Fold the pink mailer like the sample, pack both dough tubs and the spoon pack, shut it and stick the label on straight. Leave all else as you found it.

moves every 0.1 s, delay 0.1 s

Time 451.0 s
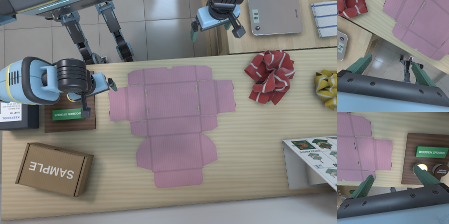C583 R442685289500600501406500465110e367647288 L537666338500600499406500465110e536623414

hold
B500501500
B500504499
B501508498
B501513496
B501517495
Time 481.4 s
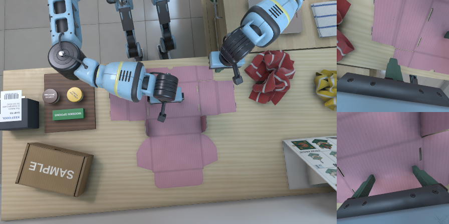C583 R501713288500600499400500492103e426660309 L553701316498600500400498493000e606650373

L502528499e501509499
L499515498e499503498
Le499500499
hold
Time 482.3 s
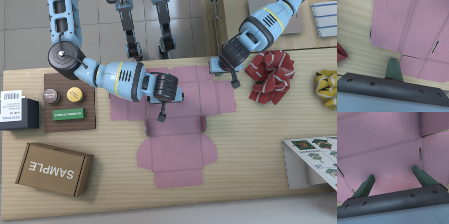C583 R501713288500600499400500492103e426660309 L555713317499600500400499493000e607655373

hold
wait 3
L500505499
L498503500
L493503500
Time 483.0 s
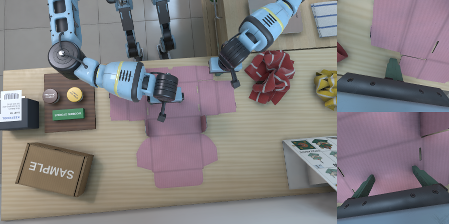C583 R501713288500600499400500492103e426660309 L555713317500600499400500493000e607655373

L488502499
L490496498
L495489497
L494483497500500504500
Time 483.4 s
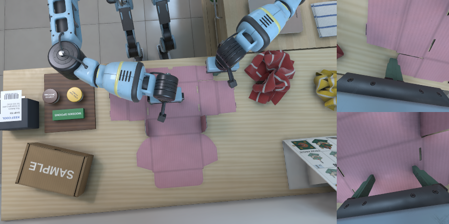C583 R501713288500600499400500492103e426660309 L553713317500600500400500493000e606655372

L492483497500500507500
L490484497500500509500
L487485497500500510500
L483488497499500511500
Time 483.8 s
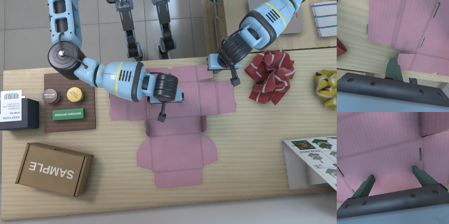C583 R501713288500600499400500492103e426660309 L551705317493600500401493492000e606653373

L479492497499500511500e500497501
L472500497500501511500e497502495
L468506496500501511500e496507492
L466513497500500511500e495510490
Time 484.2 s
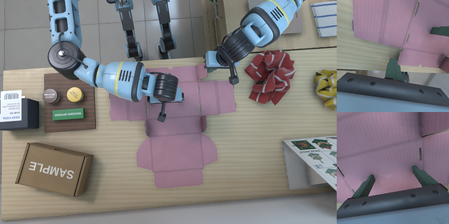C583 R501713288500600499400500492103e426660309 L540701316476597498403476493000e606654371

L468518497500500510500
L473525497
L480525497500500500500
L494499498500500494500
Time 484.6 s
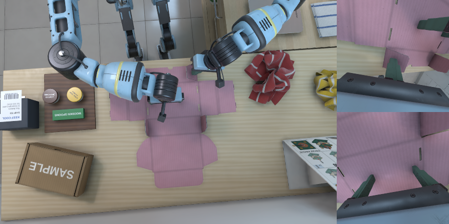C583 R501713288500600499400500492103e426660309 L527710315467594498406467494000e602658366

L506472498501500491500
L508475498
L504491498500500498500
hold
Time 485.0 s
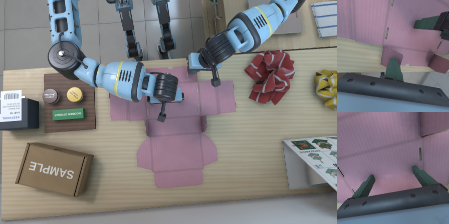C583 R501713288500600499400500492103e426660309 L528702315475597498403475493000e601653365

hold
hold
L505492497503489501511
L510482497506478501523e505487509
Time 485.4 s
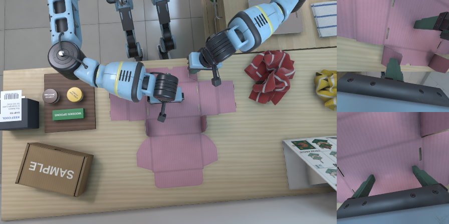C583 R501713288500600499400500492103e426660309 L529701315475597498404475487002e601652365

L512477496506473501500
L512479496506473501520
L509485497506473501500
L507490497506473500516
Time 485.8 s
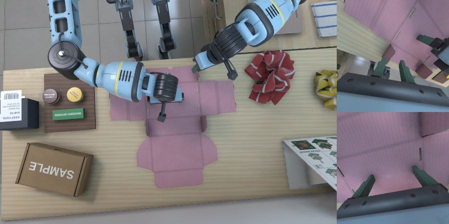C583 R501713288500600499400500492103e426660309 L533692315474597496415475453036e602648369

L505494497505473499500
L504497496504473497517e498489502
L503500497504473496500e496488500
L502501497504473496518
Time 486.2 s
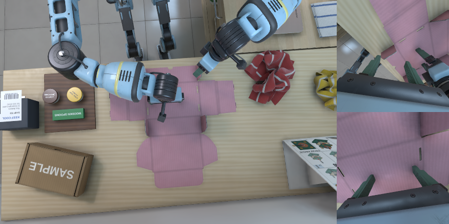C583 R501713288500600499400500492103e426660309 L535689315480598492445482419067e602643370

L502502497503473497500
L502503496503473497518e495491498
L502505496504473497500e493489497
L502506496504474497512
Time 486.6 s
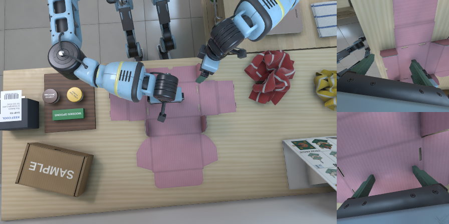C583 R501713288500600499400500492103e426660309 L535690314487599490476488404099e600640369

L502512497503477497500
L502519496502482498500
L501530496502490499500
L500535494
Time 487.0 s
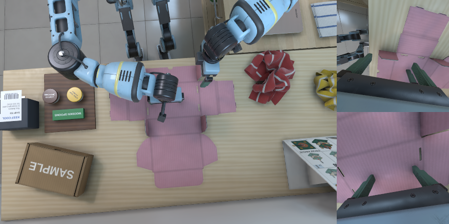C583 R501713288500600499400500492103e426660309 L536696313493599491506492401110e598639367

L500520489
L501500483500500500500
L502487479498500500500
L502484476495500500500e494490498
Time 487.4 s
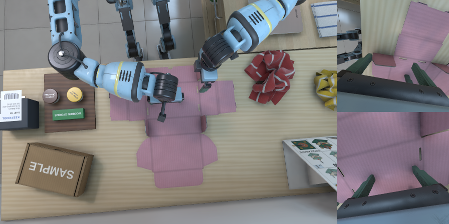C583 R501713288500600499400500492103e426660309 L536700309494599492507493401110e596642364

L502486473493500500500
L502489470492500500500
L503494470492499500500
L503499471492499499500
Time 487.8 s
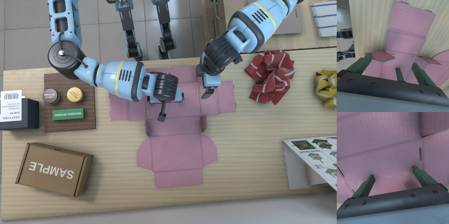C583 R501713288500600499400500492103e426660309 L536693301494599486507486401110e594639363

L502504473492500499500
L502507473493500500500
L502512473494500500500
L502514477
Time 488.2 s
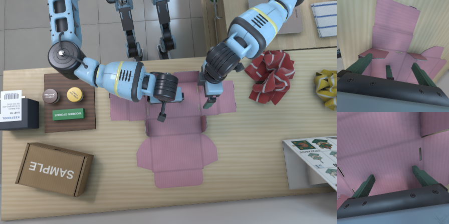C583 R501713288500600499400500492103e426660309 L537692290494597478507478403109e591640359

L501507499498500499500
L500497520502500499500
L501489517506500500500e501489506
L502485498510499501500e488490494
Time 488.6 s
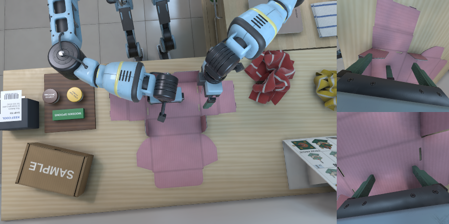C583 R501713288500600499400500492103e426660309 L537690294494598482507483402110e591638360

L501492476511500501500
L501502460510500500500
L502508457508500500500
L502507461507500500500
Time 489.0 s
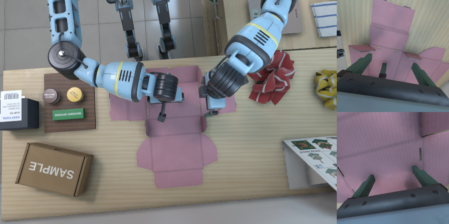C583 R501713288500600499400500492103e426660309 L538688281493600497507498400110e578640349

L503510466506500500500
L502519469506500500500
L502529475504500500500
L501537487502500500500
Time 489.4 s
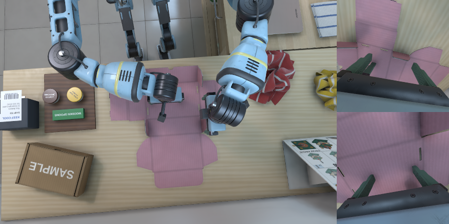C583 R501713288500600499400500492103e426660309 L539693270493600505507506400110e565645341

L501535497
L501521499
L501507498
hold
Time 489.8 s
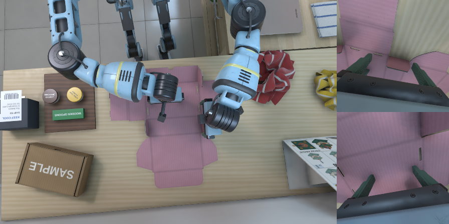C583 R501713288500600499400500492103e426660309 L539704268493600506507506400110e562652339

hold
hold
L501496505
L501490511
L501485515502500500500
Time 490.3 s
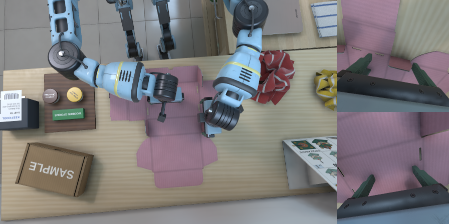C583 R501713288500600499400500492103e426660309 L539702270493600506507506400110e564651340

L500485518505500500500
L500486521507500500500
L500489523508500501500
L500494524508500501500
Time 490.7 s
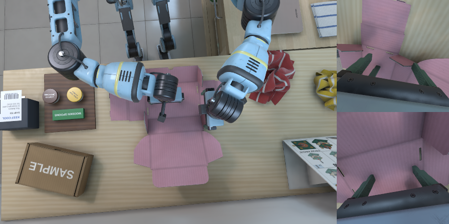C583 R501713288500600499400500492103e426660309 L538695278493599510508510401110e570646343

L499498523508500500500e509494506
L499502522508500500500
L500505521508500500500
L500508521507500500500
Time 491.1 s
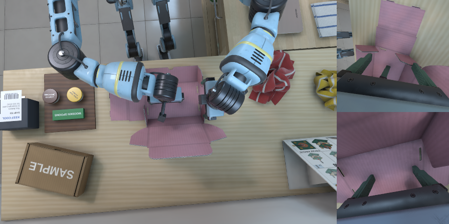C583 R501713288500600499400500492103e426660309 L537692288492598517508518402110e576643347

L500511521506500500500
L500511519
L501511518502500500500
L501510517500500500500
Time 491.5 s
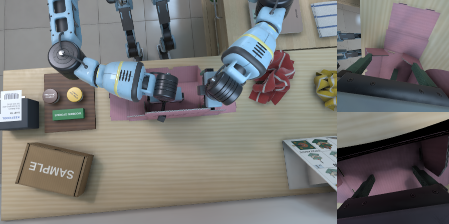C583 R501713288500600499400500492103e426660309 L537693295492598519508520402110e580643349

L500511518500500500500
L500512512497500500500
L501512505494501500500
L501507496495500500500
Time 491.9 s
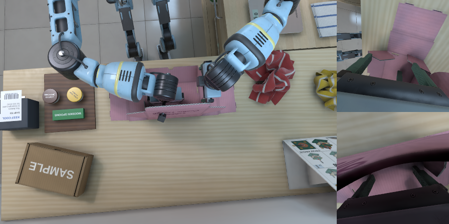C583 R501713288500600499400500492103e426660309 L536695301492599510508511401110e587642354

L501502488497500500500e497497499
L501502482495500500500
L502504481494500499500
L502508482
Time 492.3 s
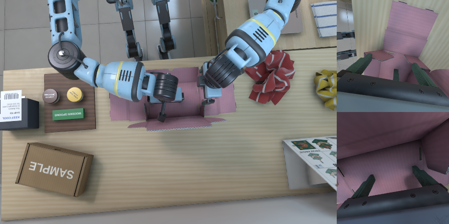C583 R501713288500600499400500492103e426660309 L537694297493600502508502400110e588641356

L501511485499500500480
L501513490
L501514494502500500468
L501513496
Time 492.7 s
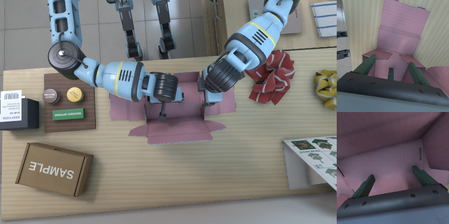C583 R501713288500600499400500492103e426660309 L537695293493600500508500400075e586642354

hold
hold
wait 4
R500503500501500500485 L501511497
R500484499501500500470 L501514498501501500485
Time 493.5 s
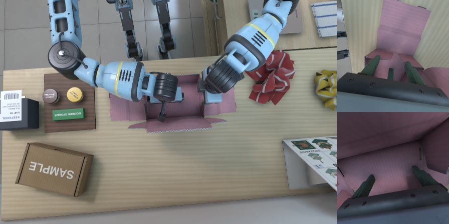C583 R501713288500600499400500492104e426660309 L537695292493600500508500400068e586642354

R501466499 L501517499
R500456498500500500466e503473503 L501519501502500500476
R495457498 L501517501
R486463498500500500479
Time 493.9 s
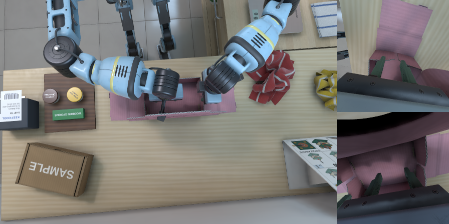C583 R501699288500600500400500492056e427653309 L537697293492600500507501400040e587643354

R469478497 L501514498501500499500
R454491497501500500483
R446497497
R446499497501500501489
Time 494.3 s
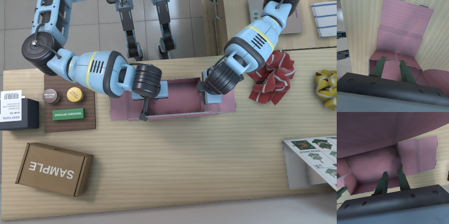C583 R486690287501600500400501492025e415648309 L537697293492600501507502400040e586643354

R447503497
R448508497500500500493
R448511496e451506513
R448514496501501501494
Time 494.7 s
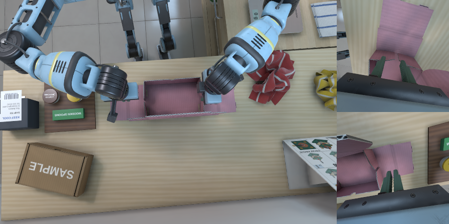C583 R459692285501600499400501492006e388651313 L537697293492600502507502400040e586643354

R451520496501500501500
R457528497
R473537497
R489544498
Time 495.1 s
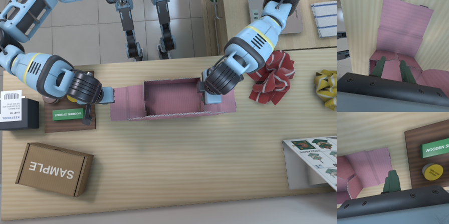C583 R443701284500600500400500492000e375655318 L537697293492600502507502400040e586643354

R498539498
R501527499
R502514499
hold
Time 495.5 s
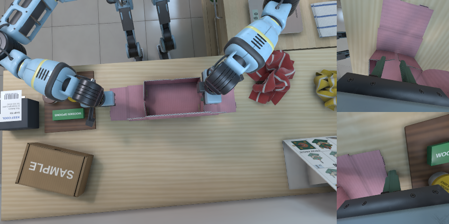C583 R441714284500600500400500492000e372662319 L537697293492600501507502400040e586643354

R501506499 L501514498
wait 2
R506504498 L501515498
R510502497e509496495
R511495497 L501516498
R508488498500500499500
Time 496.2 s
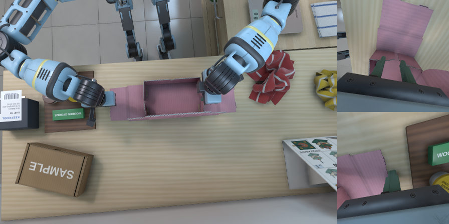C583 R443714284499600500400499492000e374661318 L537697293492600501507502400040e586643354

R508482498500500496500
R510481498500500493500
R513482499500500491500
R516483499500500490500
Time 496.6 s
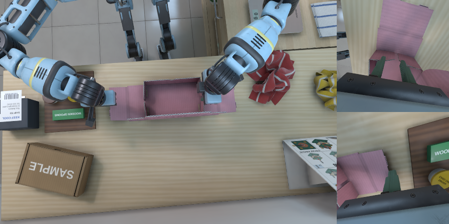C583 R444708284503600500400503493000e374659318 L537697293492600502507502400040e586643354

R520485499501499489500
R524489500501499487500
R530497500501500486500
R533506500501500486500
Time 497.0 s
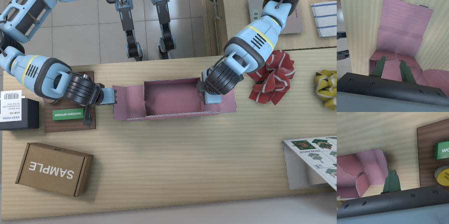C583 R450700284518598501402518493000e373659318 L537697293492600502507502400040e586643354

R526520500
R514523499500500498500
R503524498499500508500e511501494
R498524498499500518500e522493489
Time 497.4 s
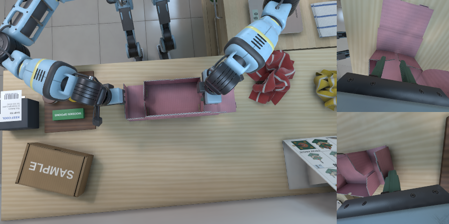C583 R460707285528596502404528493000e376663316 L537697293492600502507502400040e586643354

R498520498499500521500
R500516498499500519500
R503509498500500511500
R508502498500500503500
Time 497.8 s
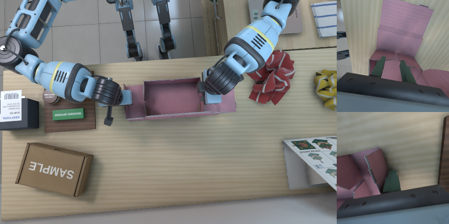C583 R459714285504600500400504492000e385661313 L537697293492600502507502400040e586643354

R509495499500500493500
R509488499501500485500
R511482499501500480500
R514482499501500479500
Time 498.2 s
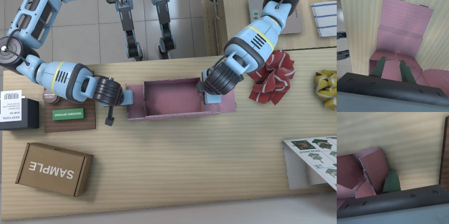C583 R460711285513599501401513493000e381662314 L537697293492600502507502400040e586643354

R517483500501500480500
R520485500501500483510
R521488500501500486508
R520489500501500489517
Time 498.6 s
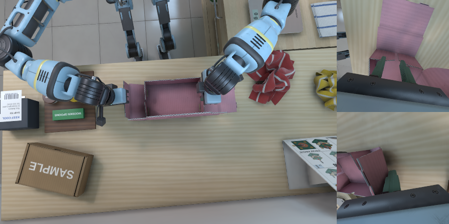C583 R466704285538592503408538493007e376665316 L537697293492600501507502400039e586643354

R517488499500500491500
R516487499500500492518
R514484499500500493500
R513483499501500495513e504493498
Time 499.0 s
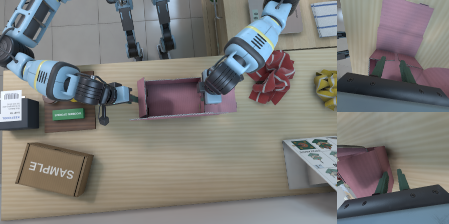C583 R472699286549587504413549493031e377666316 L537697293492600501507502400039e586643354

R514488499
R515495499500500501500
R515506499500500506500
R516512499499500510504
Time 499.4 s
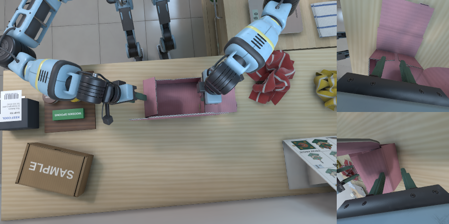C583 R478694286552586504415552494044e380663315 L537697293492600501507502400039e586643354

R517511497495501514500
R516505496492501516500
R510502497494500511500
R504502498
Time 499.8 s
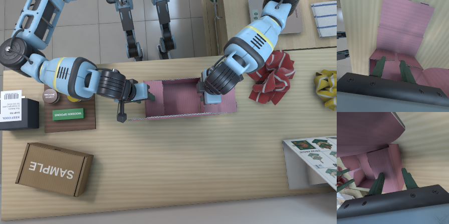C583 R484697286535594498407535491048e392658311 L537697293492600501507502400040e586643354

hold
hold
hold
R504509493491501505497
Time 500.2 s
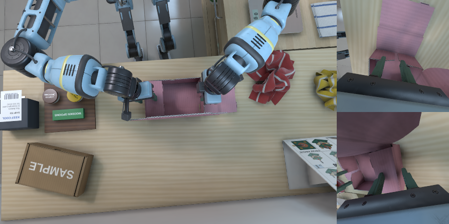C583 R485697286532595496406531490048e394657310 L537697293492600501507502400040e586643354

R507516489483501509500
R507515489482502509500
R503513491485503508500
R501511493486503507500
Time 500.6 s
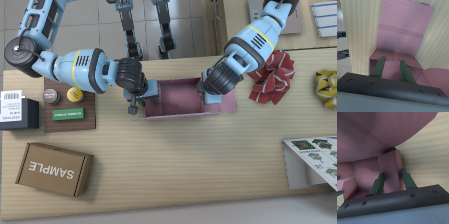C583 R487701283520594472402517487045e399655310 L537697293492600501507502400040e586643354

R501513493486503508500e511492499
R501515492482505509500
R501516491478506509479
R497511493484504506500
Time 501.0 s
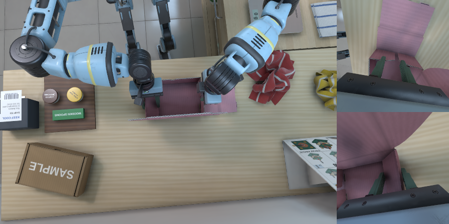C583 R487706281509587451401505490045e404652309 L537697293492600501507502400040e586643354

R494505496493501502467
R494503497497500500500
R495503497498500500490
R497503498499500500492
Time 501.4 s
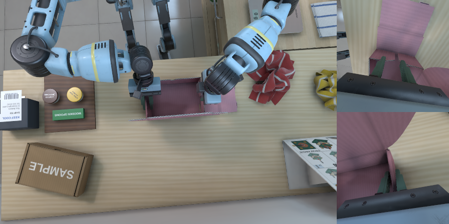C583 R484707280506580440400501491015e404652309 L537697293492600502507502400040e586643354

R497503498500501501492
R498503498500501501493
R499503498501500501494
R500503498501500501494
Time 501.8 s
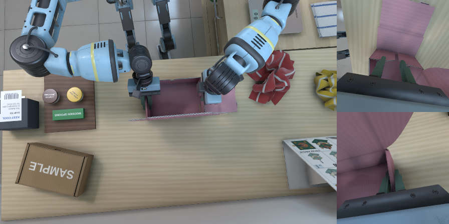C583 R483707280506580440400501491011e404652309 L537697293492600502507502400040e586643354

R500502498501501501495
R500502498
hold
hold
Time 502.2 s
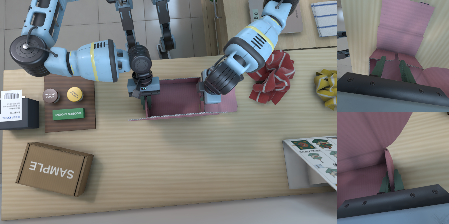C583 R483707280505580440400500492009e404652309 L537697293492600502507502400040e586643354

R500505498499500500507
R500508498498500500500
R500512498499500500507
R500515498
